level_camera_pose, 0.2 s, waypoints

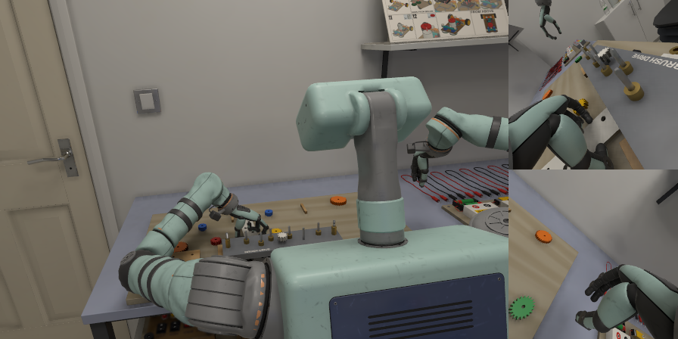R 436 392 874, 0 100 0, 12 0 99, 24, tips 13 21 104, 20 58 105, 6 58 105. L -36 543 854, 6 100 -6, -98 5 -21, 23, tips 14 -15 91, 14 -62 92, 5 -38 53. Base. Camera 1382, -2 36 93, 100 6 0
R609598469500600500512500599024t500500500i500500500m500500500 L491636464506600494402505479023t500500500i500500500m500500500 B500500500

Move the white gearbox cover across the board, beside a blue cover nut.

L491636464506600494402505480007t501490497i501511496
